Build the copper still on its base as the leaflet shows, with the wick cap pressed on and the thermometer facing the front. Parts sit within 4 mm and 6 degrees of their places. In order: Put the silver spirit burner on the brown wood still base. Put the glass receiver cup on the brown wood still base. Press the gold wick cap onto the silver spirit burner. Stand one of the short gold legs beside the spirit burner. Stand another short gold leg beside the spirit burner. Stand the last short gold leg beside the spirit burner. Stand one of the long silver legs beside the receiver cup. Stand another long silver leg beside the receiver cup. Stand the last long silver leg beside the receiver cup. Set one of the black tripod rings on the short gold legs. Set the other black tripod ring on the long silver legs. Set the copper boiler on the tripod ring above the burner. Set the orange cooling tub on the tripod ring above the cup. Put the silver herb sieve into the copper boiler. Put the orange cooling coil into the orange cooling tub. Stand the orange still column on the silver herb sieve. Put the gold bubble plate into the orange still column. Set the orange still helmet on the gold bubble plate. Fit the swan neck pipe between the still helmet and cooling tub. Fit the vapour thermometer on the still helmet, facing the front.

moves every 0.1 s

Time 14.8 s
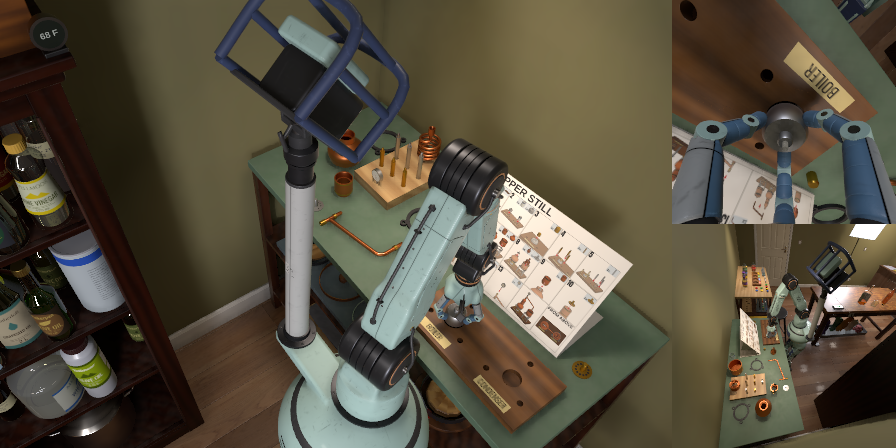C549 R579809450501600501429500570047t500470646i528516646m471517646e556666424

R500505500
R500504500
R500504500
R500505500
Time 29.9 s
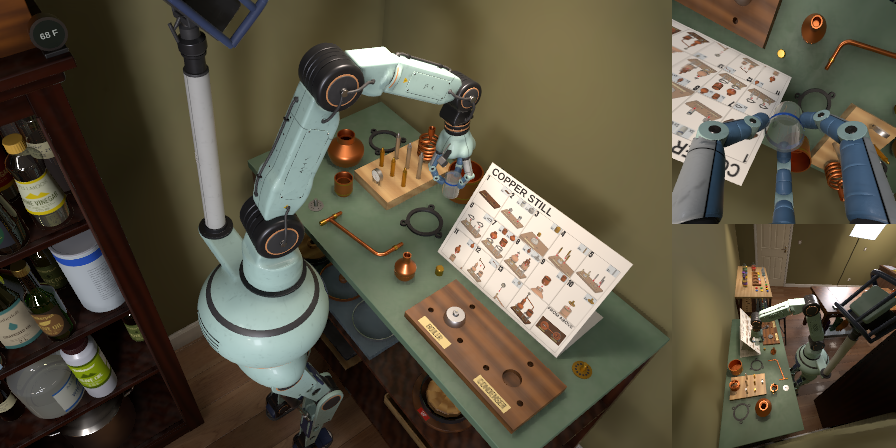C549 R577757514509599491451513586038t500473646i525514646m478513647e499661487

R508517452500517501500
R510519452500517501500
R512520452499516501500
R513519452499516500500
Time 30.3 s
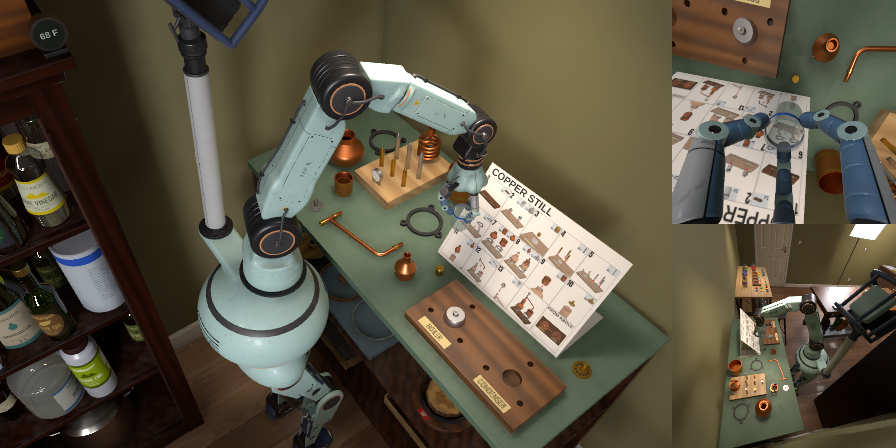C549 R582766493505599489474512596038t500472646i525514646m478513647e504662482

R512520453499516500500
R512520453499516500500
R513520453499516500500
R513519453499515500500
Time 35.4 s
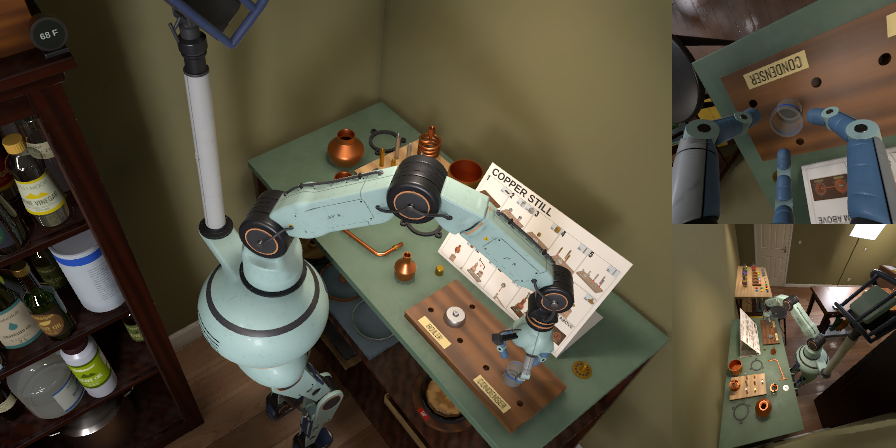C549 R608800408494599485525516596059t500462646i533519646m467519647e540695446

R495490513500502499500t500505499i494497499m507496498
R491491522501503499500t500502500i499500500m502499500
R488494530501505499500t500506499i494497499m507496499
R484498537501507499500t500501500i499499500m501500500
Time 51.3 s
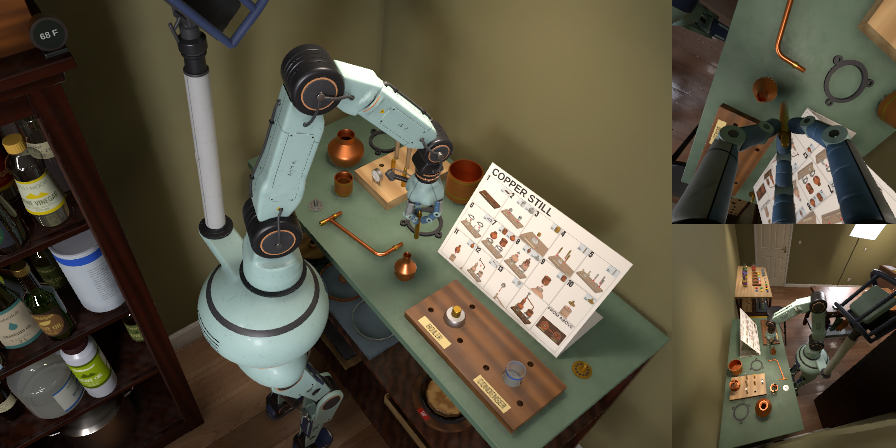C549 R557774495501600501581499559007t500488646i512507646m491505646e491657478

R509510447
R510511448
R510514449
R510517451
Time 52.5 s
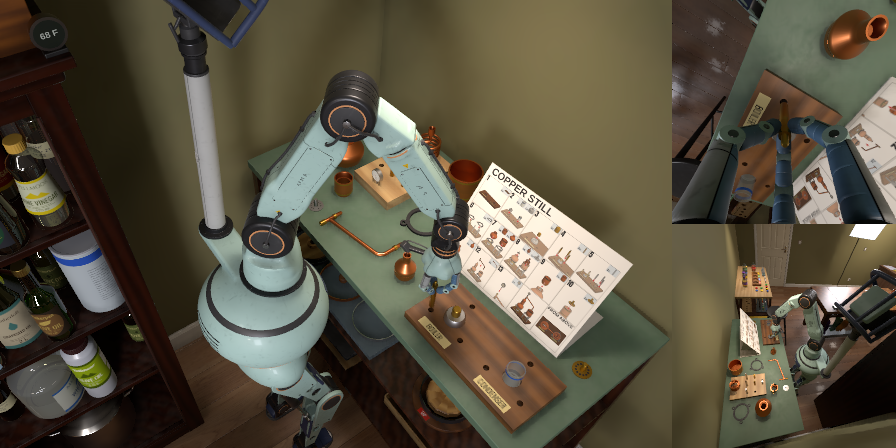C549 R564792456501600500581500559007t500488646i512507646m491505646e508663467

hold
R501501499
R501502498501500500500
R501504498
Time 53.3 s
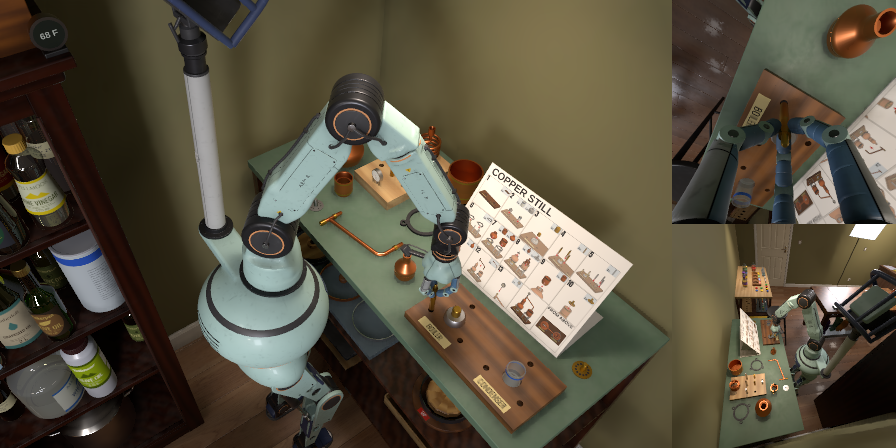C549 R564795456501600501581499559007t500488646i512507646m491505646e510664466

R500505500
R500505500
R500505500i482488488m517490489
R500505500
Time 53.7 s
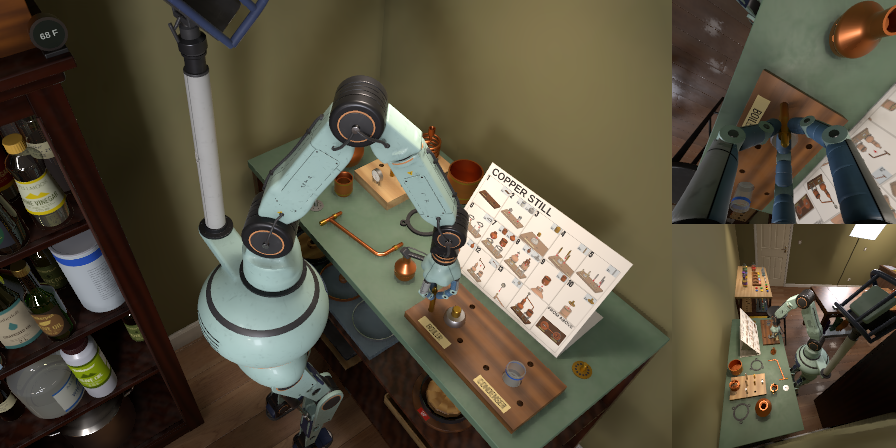C549 R564798456501600501581499559007t500488646i512506646m491505646e512665466

R500504500
R500504500
R500505500
R500505500
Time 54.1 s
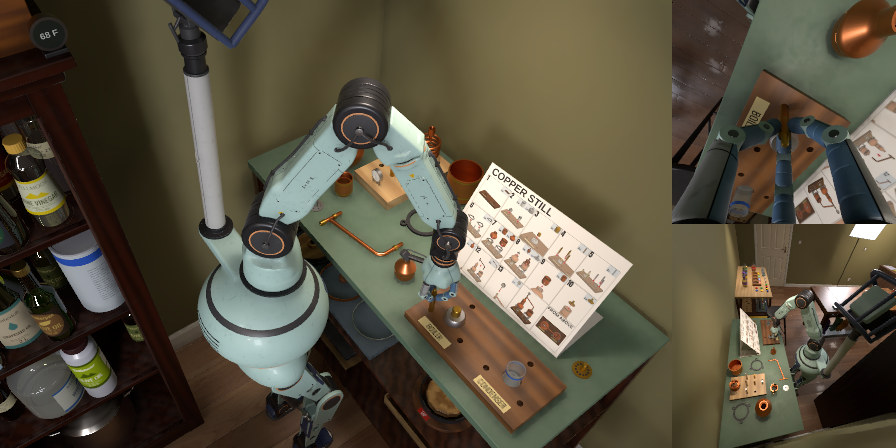C549 R564800456501600501581499559007t500488646i512506646m491505646e514666466

R500504500
R500502500
R500501500
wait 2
Rt500508496i491494494m509494495
R500499500t500501500i499500500m501500500
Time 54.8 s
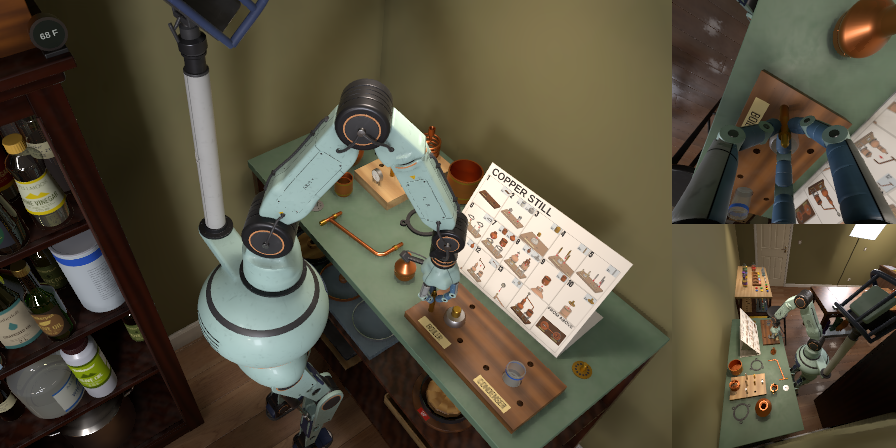C549 R564801456501600501581499559008t500488646i512507646m491505646e515667466

Rt500498500i502501500m498501500
R500497500t500496500i503502500m497502500
R500491500t500490499i508505499m489506499
R500483500t500483500i514508500m484509500
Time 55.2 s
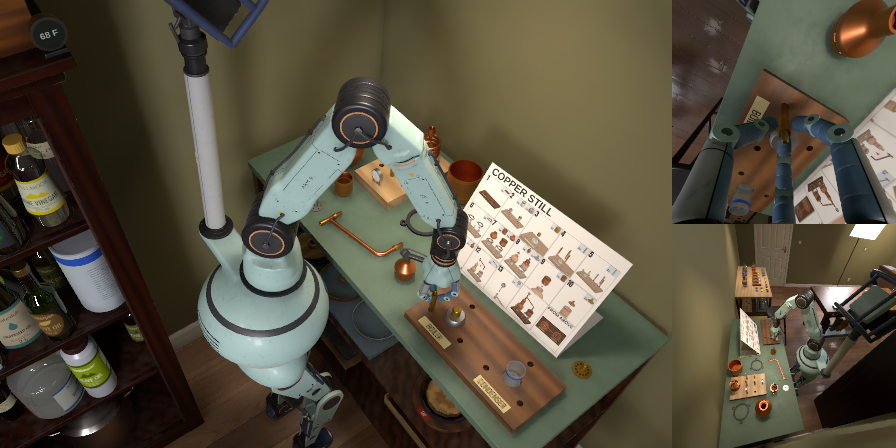C549 R564798456501600501581499559023t500480646i518510646m485509646e513666466

R500474501t500487500i510506500
R499469505500499501500t500493500m492504500
R497473521500498501500t500499500
R495481539500496500500
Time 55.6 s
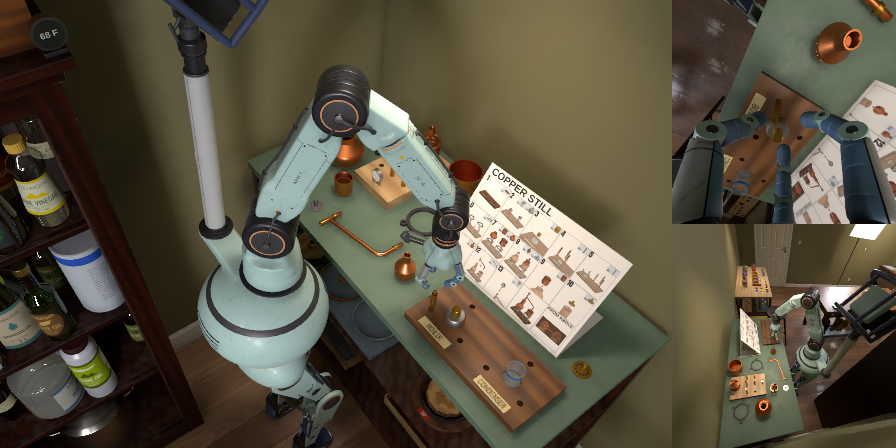C549 R564786462501600500580499560043t500470646i526515646m474515646e504661469

R493488549500495500500
R493493551501494500500
R493497550501494500500
R493498551501494500500
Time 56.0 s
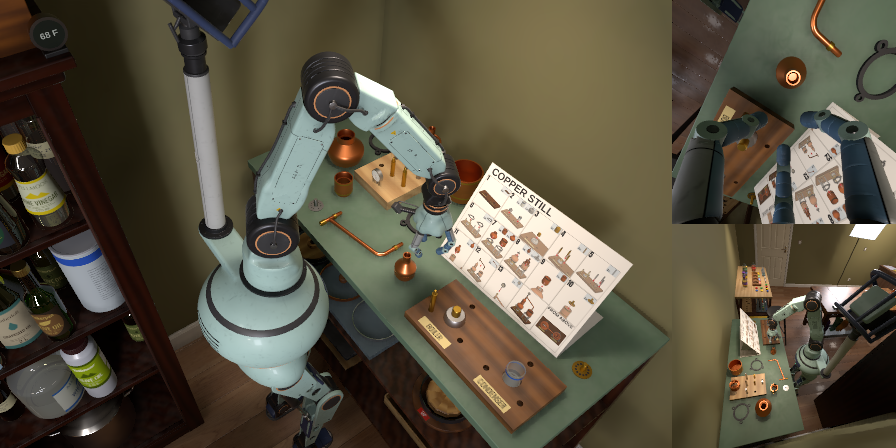C549 R560783484501600500574499567043t500470647i526515646m474515646e498659476

R493499551501494500500
R493500552501494500500
R494501552500493500500
R494500551500493501500
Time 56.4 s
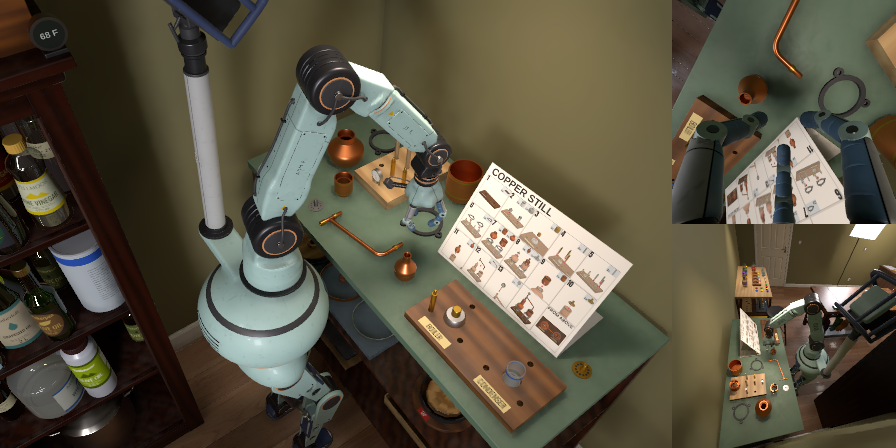C549 R557783507501600500567500574043t500470647i526515646m474515646e498660483

R493500552501493501500
R493500552501493500500
R493501552501493500500
R493501552501493500500
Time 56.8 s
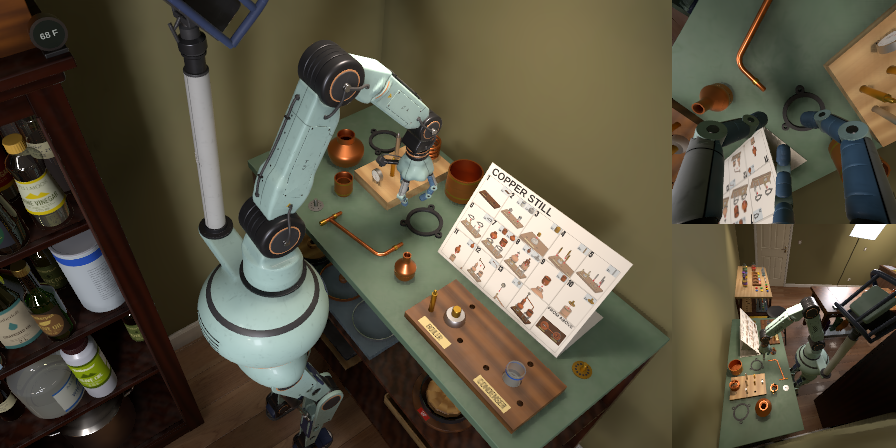C549 R554783527501600500560500580043t500470647i526515646m474515646e499662491

R494501551501493500500
R494500551501494500500
R493501552501494500500
R493502551501494500500
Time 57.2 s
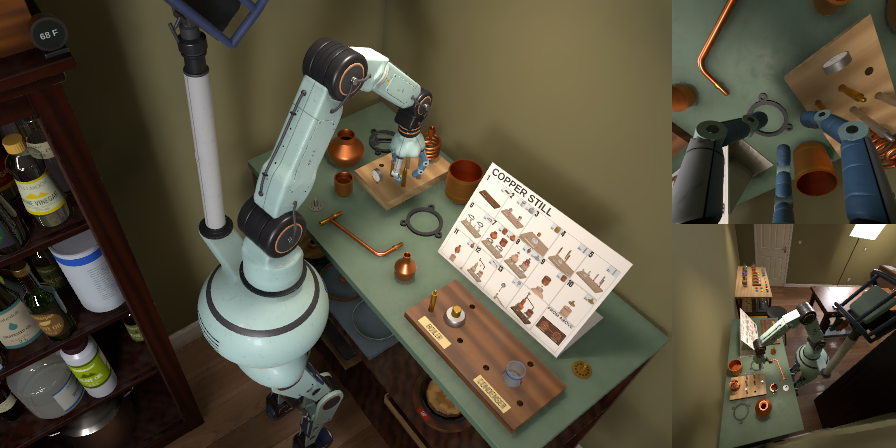C549 R550783552501600500551500586043t500470647i526515646m474515646e501666502

R493503550501494500500
R493504550501494500500
R494506545501495500500
R495508538501496500500
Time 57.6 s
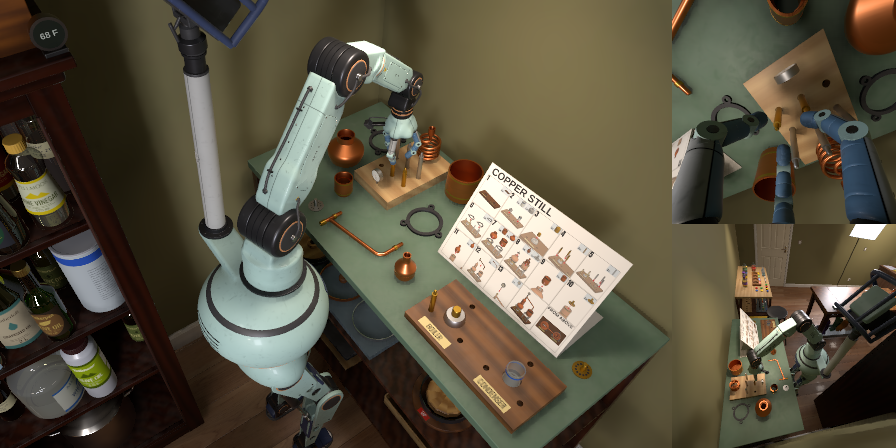C549 R547785570501600500545500589043t500470647i526515646m474515646e503673513

R496511528501497500500
R498512518
R499508509500499500500
hold
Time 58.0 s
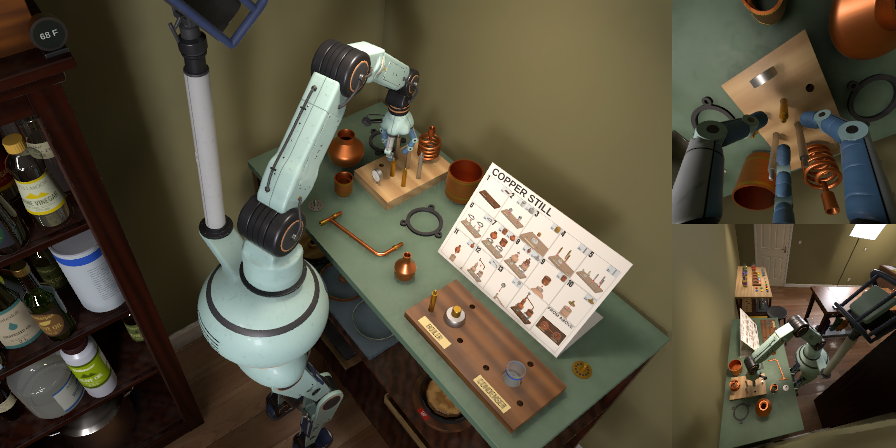C549 R546789579501600500542500591043t500470647i526515646m474515646e504678520

hold
hold
R501514499t500505500i496498500m504498500
R501528499
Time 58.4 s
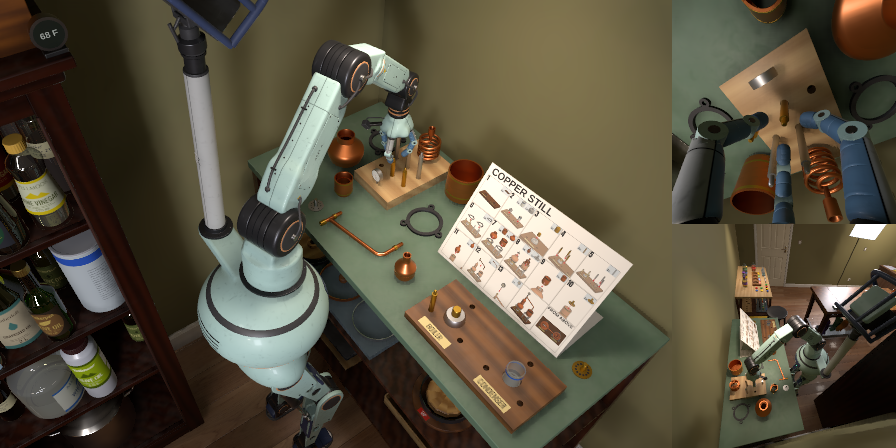C549 R546791579501600500542500591042t500471647i525515646m474514646e504679520

R501530500t500505500
R500523500t500505500i496498500m504498500
R500513500t500505500i496498500m504498500
Rt500505500i496498500
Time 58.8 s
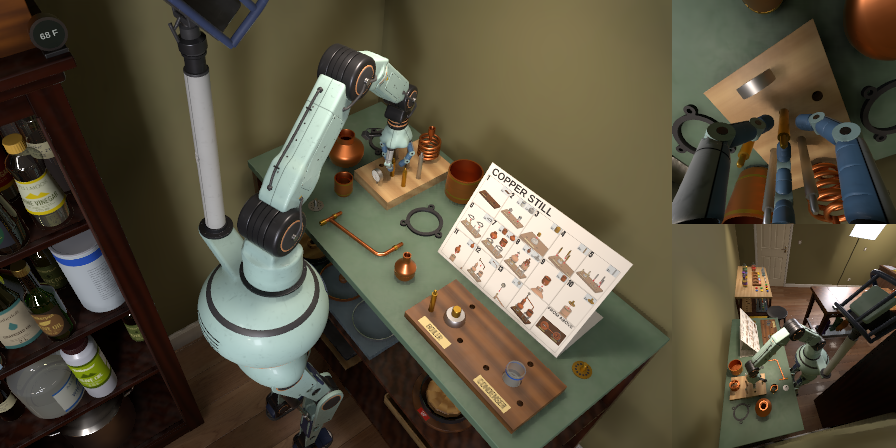C549 R546801579501600500542500591028t500479647i520512646m480511646e507684524

Rt500505500i496498500m504498500
Rt500505500i496498500m504498500
Rt500505500i496498500
Rt500505500i496497500m504498500
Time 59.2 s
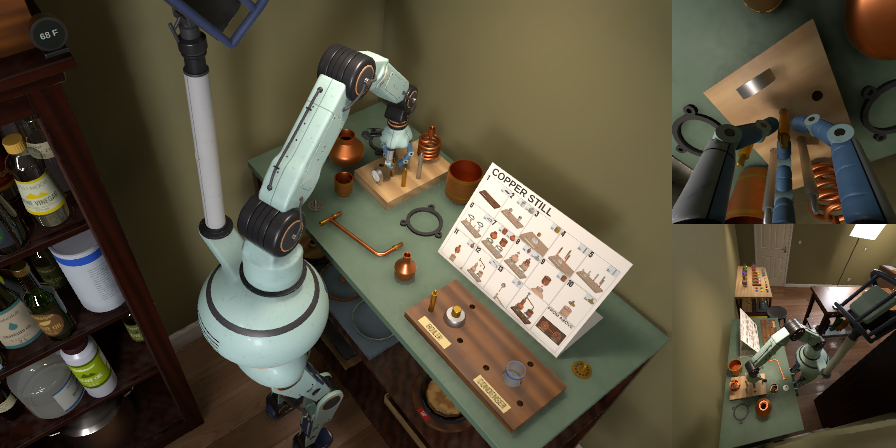C549 R546801579501600500542500591018t500485647i515509646m484509646e507683524

Rt500505500i496497500m504498500
Rt500505500i496497500m504498500
Rt500505500i496498500m504498500
Rt500500499i499500500m504498500
Rt500504498i495497497m504497498
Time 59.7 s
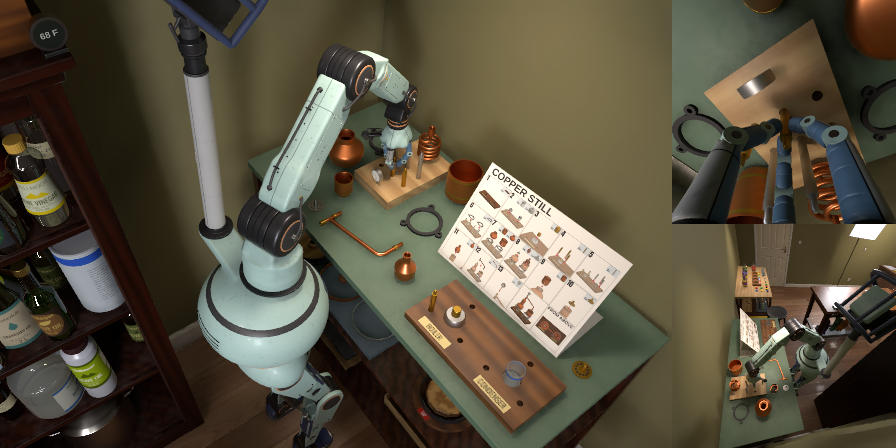C549 R546801579501600500542500591011t500489647i513507647m487508647e507683524

Rt500510495i488493493m511494494
Rt500512494i486492491m513493492
hold
Ri487492492
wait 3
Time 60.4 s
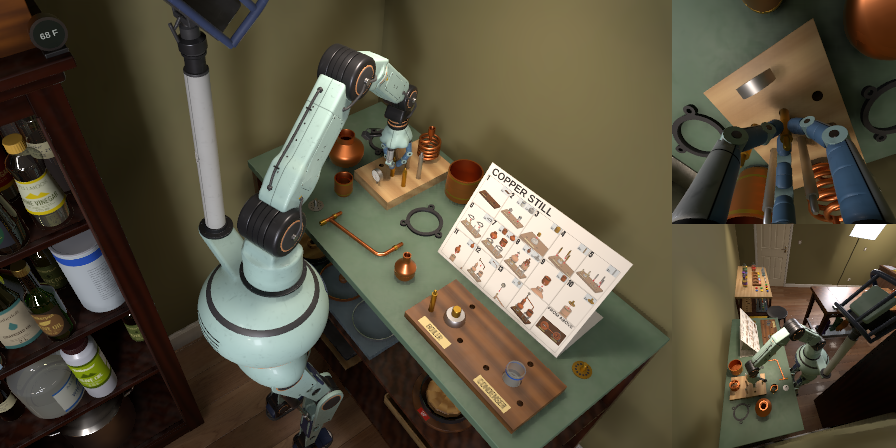C549 R546801579501600500542500591008t500491646i512507646m488507646e507684524

R500491500
R500482500
R500473499
R500466498i486491492m513492492
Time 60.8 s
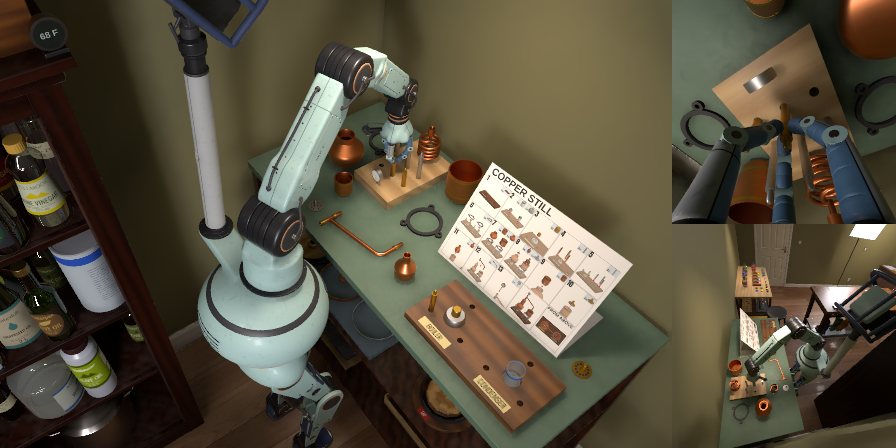C549 R546796579501600500542500591008t500491646i512507646m488507646e505680521

R502456495t500512493i484490490m515491490
R504452489t500513493i483489489m517490489
R508455478t500514492i482489488m518490488
R512463467
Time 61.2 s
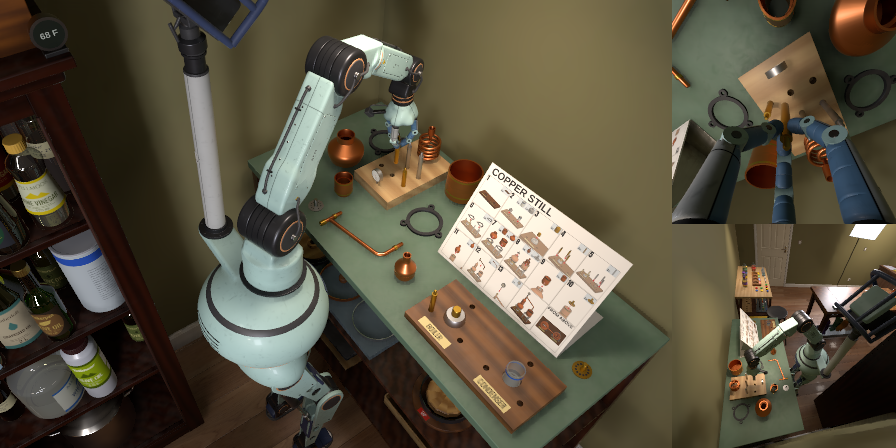C549 R548777575501600500542499591008t500491646i512507646m489507646e501672512

R515474458
R517485452
R518495450
R519502450
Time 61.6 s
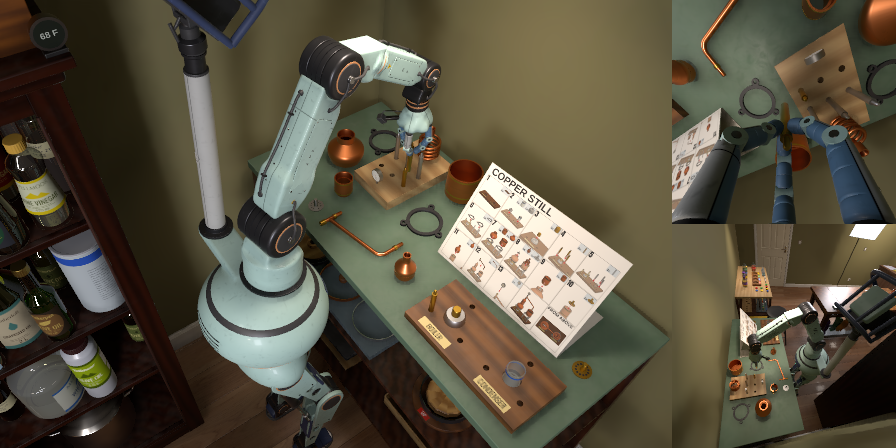C549 R556768554501600501542499591007t500491646i512507646m489507646e499665500

R519506450
R518509449
R518510450
R518510450
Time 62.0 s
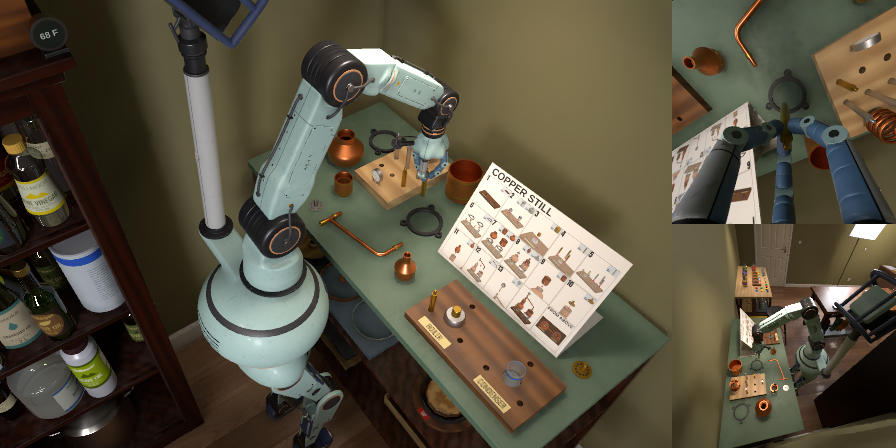C549 R564771532501600500542499591007t500491646i512507646m489507646e501663492

R518510450
R518510451
R518510450499499500500
R518510450
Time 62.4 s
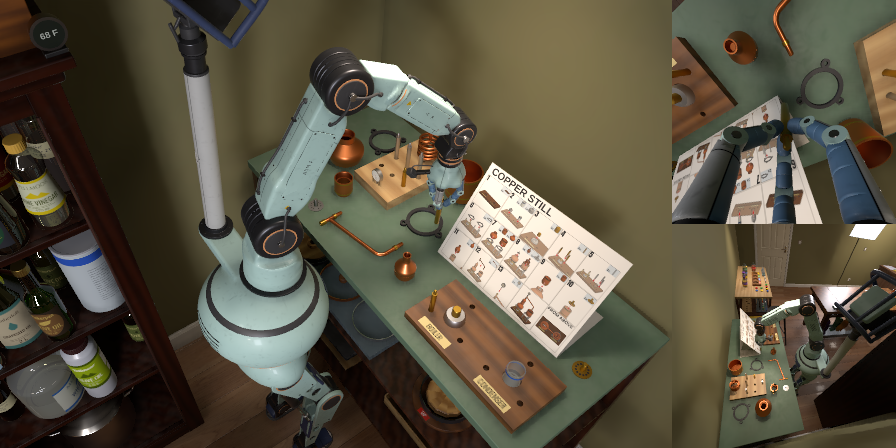C549 R572776510501600500541500591007t500491646i512507646m489507646e505663485

R518511450
R518511450
R518511451
R518512451
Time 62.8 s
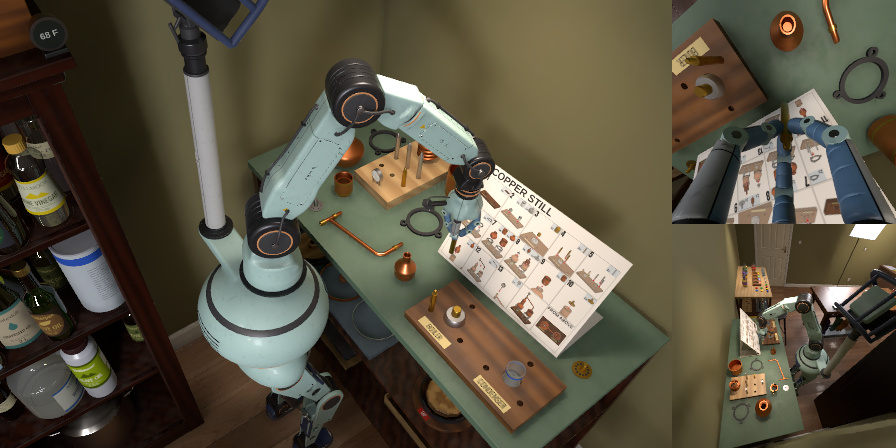C549 R580781488500600500541500591007t500491646i512507646m489507646e511665478

R519512451
R518514451
R516515457
R513515464
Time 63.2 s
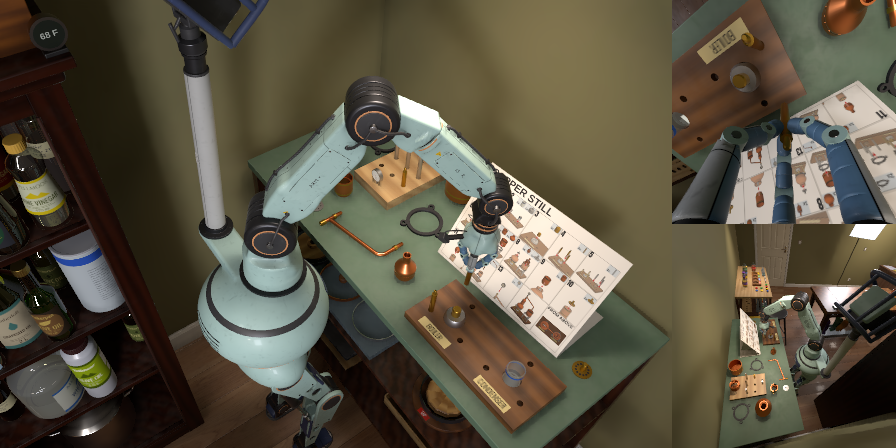C549 R587786469500600500541500591007t500491646i512507646m489507646e520670471

R510516474
R506515484
R503509493
hold
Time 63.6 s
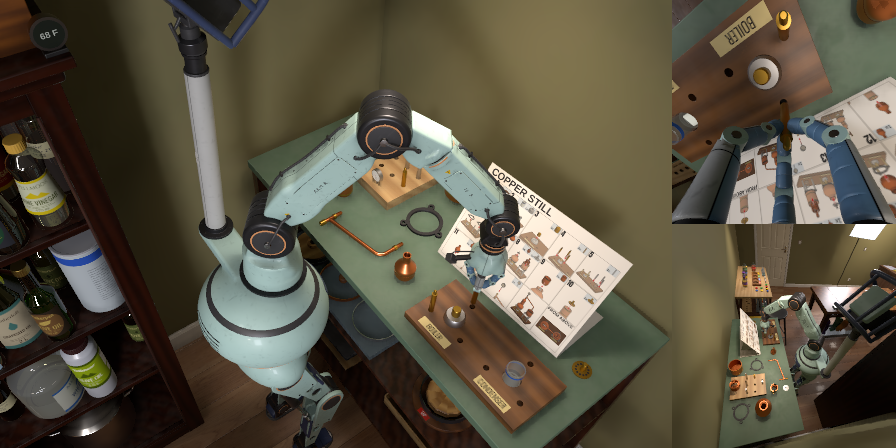C549 R591793459500600499541500591007t500491646i512507646m489507646e525674467

hold
hold
R500500500
R500501498501500499500
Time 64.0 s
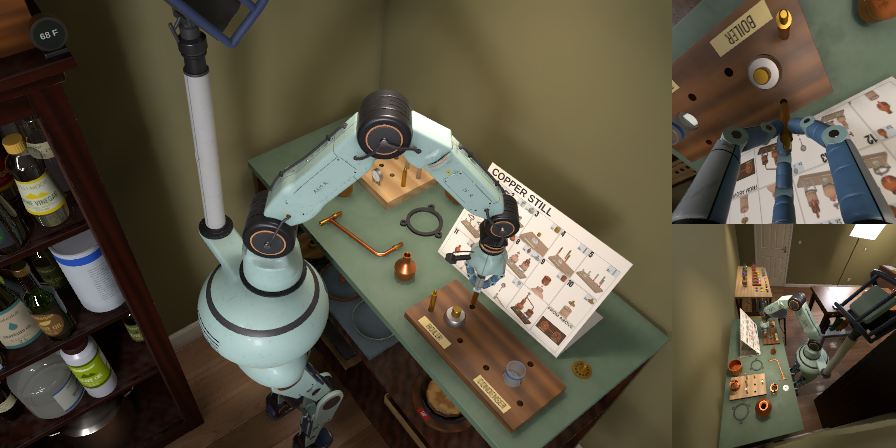C549 R591793459501600499541501591007t500491646i512507646m489507646e525674467

R499502497503500498500
R499503498
R499504499
R500505500
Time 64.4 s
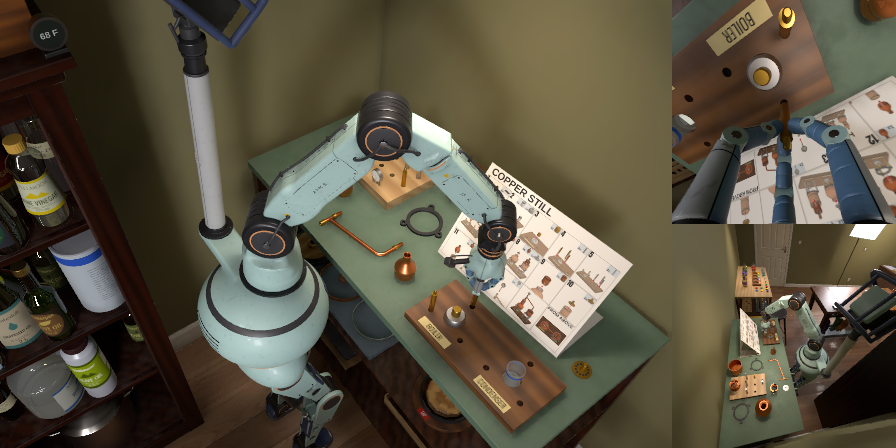C549 R591794458502600502541497591007t500491646i512507646m489507646e525674466

R500505500
R500505500
R500504500
R500504500
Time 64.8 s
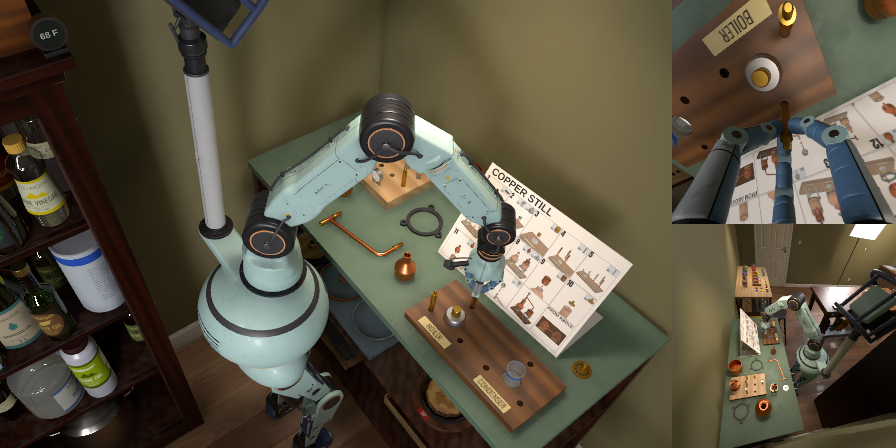C549 R591796458502600502541498591007t500491646i512507646m489507646e526675466

R500505500
R500505500
R500505500
R499505500
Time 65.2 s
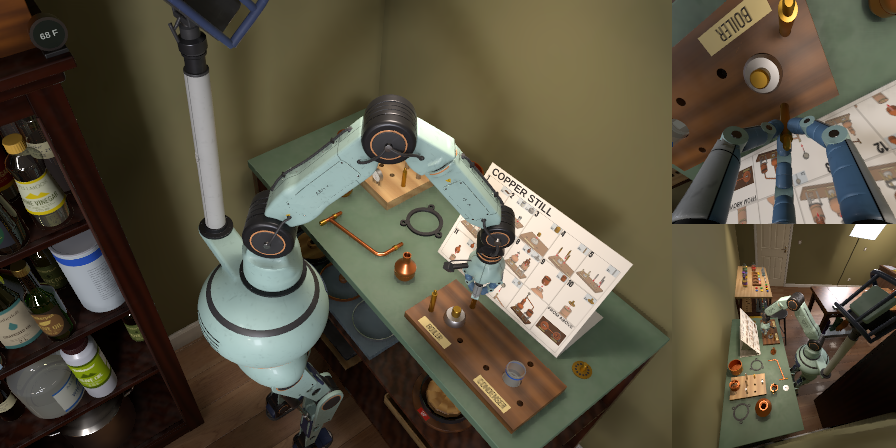C549 R591798458502600502541498591007t500491646i512507646m489507646e527676466

R499504500
R500504500
R501504500
hold
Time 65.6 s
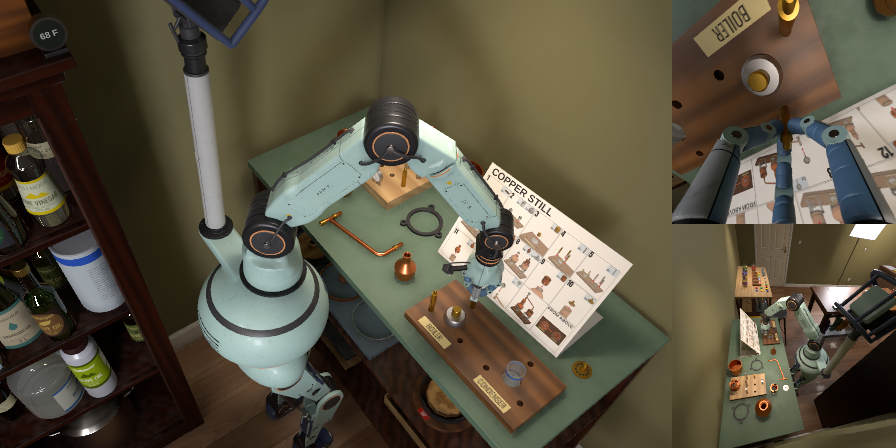C549 R591801458502600502541498591007t500491646i512507646m489507646e528677466

R500501500
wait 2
R500500500t500507497i491494495m509494495
Rt500500501i499500500m501500500
R500499500t500498500i502501500m498501500
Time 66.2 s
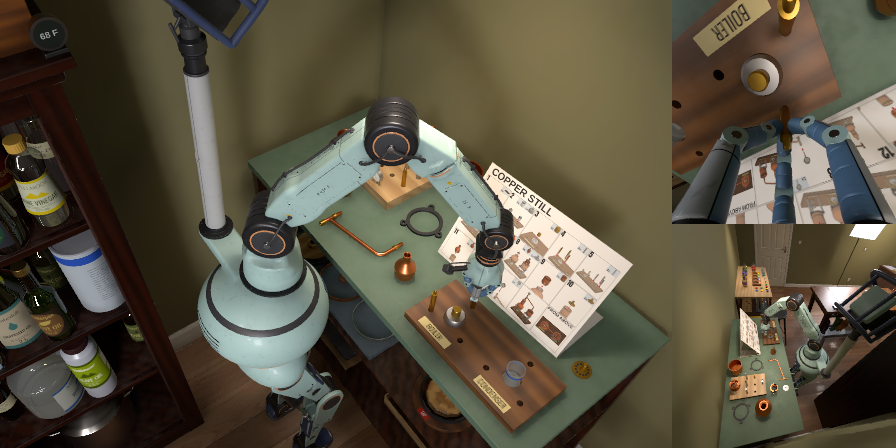C549 R591801458502600502541497591009t500490647i512507646m488507646e528677466

R500497500t500496500i503502500m497502500
R500491500t500488499i509505499m491505499
R500483500t500481500i515509500m485508500
R499473501t500485500i511506500m489506500
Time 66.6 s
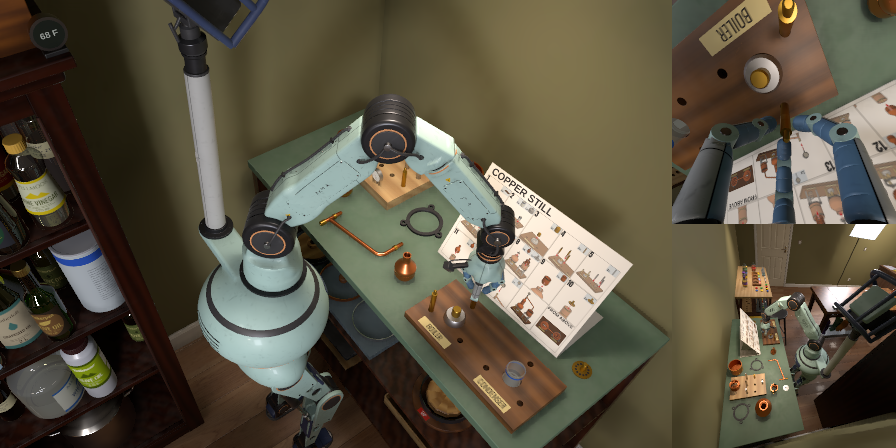C549 R591797458503600502541497591029t500478646i520512646m480512646e526675466

R498468505t500492500i506503501
R493473522500501500500
R488482539500502501500
R485489547500502501500
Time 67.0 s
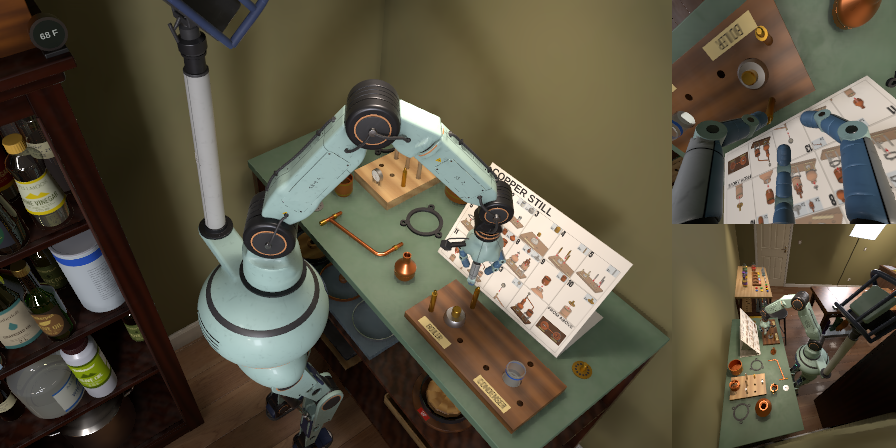C549 R589786464503600501542497591044t500470646i526515647m474515646e518669471

R484493550500502501500
R484496550500502500500
R484498549500502500500
R484499550501503501500
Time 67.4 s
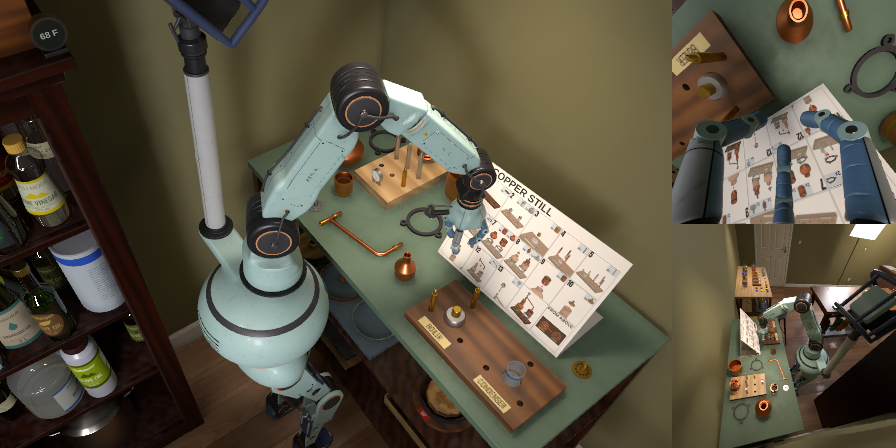C549 R582783486503600501545498589044t500470646i526515647m474515646e512666479

R484500550501503501500
R484500550500502501500
R484499550500502500500
R484500550501503500500
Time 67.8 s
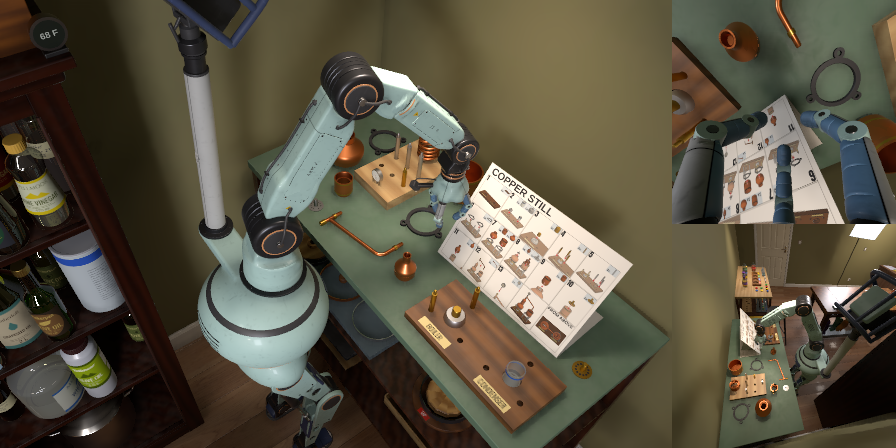C549 R573783511502600500549499587044t500470646i526515647m474515646e509666487

R484500550501503501500
R484500549500502501500
R484500550500502500500
R484500550501503500500
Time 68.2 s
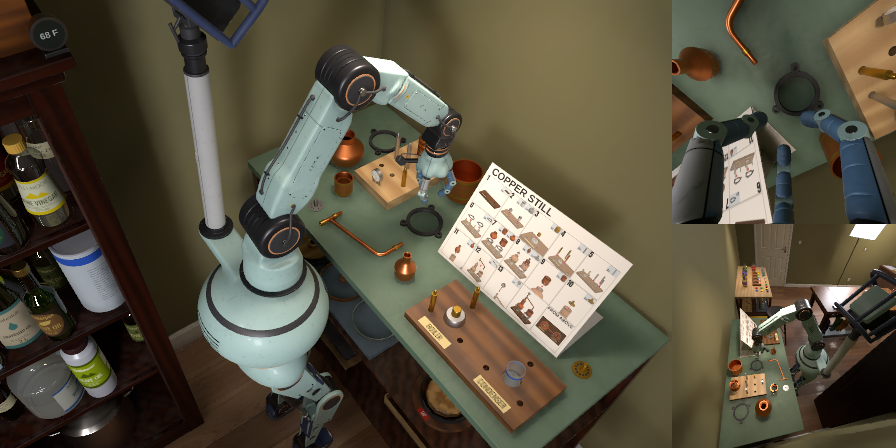C549 R566783533502600500552499585044t500470646i526515647m474515646e507667496

R483501550501503501500
R484503550501502501500
R485504548501502500500
R486506544500502500500
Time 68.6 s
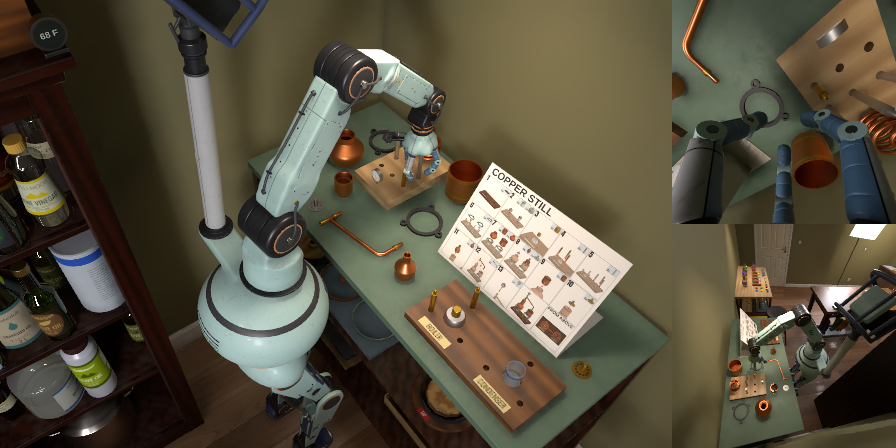C549 R559784554501600500556499583044t500470646i526515647m474515646e506671506

R488508537
R491511527501501500500
R494512518
R497508509
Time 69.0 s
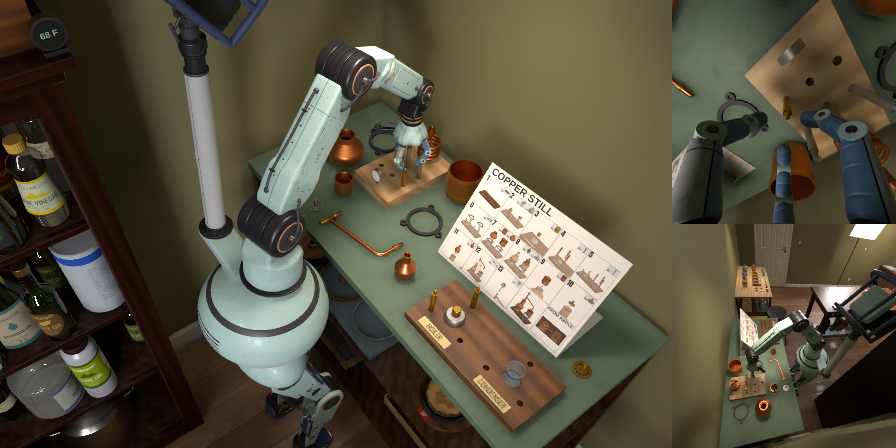C549 R554788566501600500557499582044t500470646i526515647m474515646e507676513

hold
hold
hold
hold
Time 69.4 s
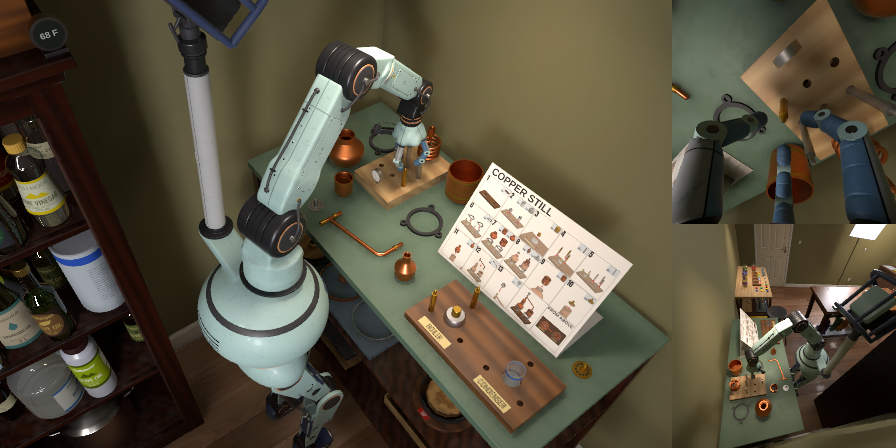C549 R554789568501600500557499582044t500470646i526515647m474515646e507676514

R501514500t500505500i495497499m503498500
R501527499
R500530500t500505500i495498500m503498501
R500523500t500505500i496498500m503498500
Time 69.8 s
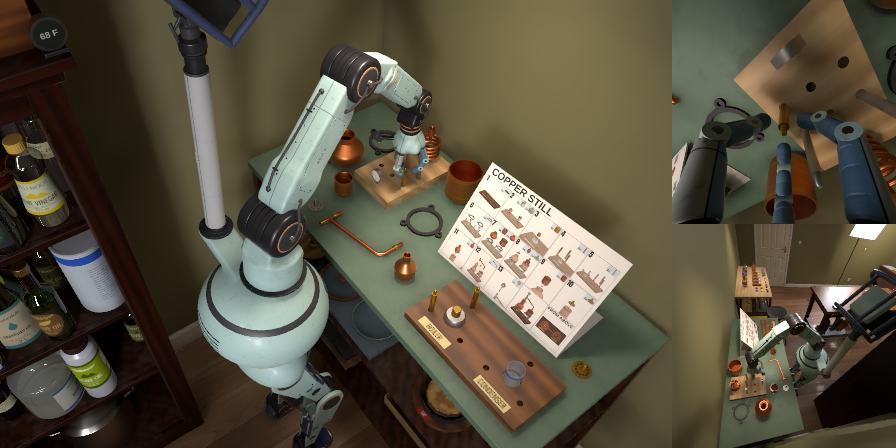C549 R554798568501600500557499582035t500475646i522512646m476513646e510680517

R500513500t500505500i496498500m504498500
Rt500505500i496498500m505498500
Rt500505500i496498500m504498500
Rt500505500i496498500m504498500
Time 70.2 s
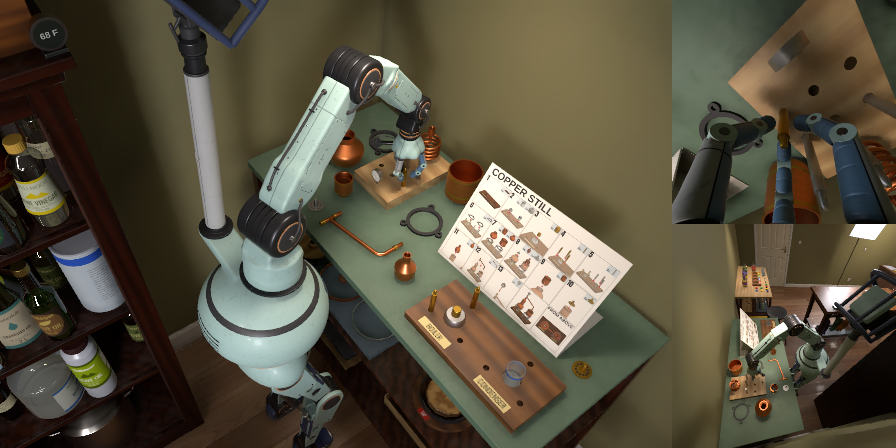C549 R554801568501600500557499582025t500481646i518510647m481511647e511681518

Rt500505500i496498500m504497500
Rt500505500i496498500m504497500
Rt500505500i496497500m504497500
Rt500505500i496497500m504498500
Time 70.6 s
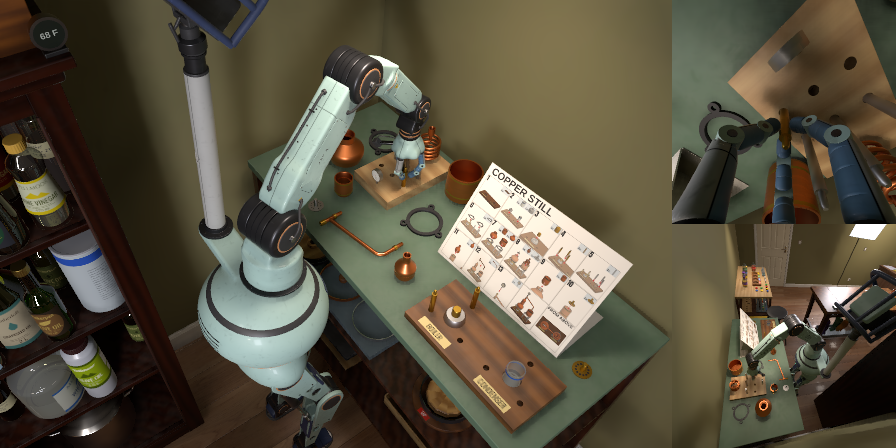C549 R554801568501600500557499582014t500487647i513508647m485508647e511681518

Rt500505500i496497500m505498500
Rt500499500i500500499m505498500
Rt500505497i492496496m507496496
Rt500511493i486492491m513492491
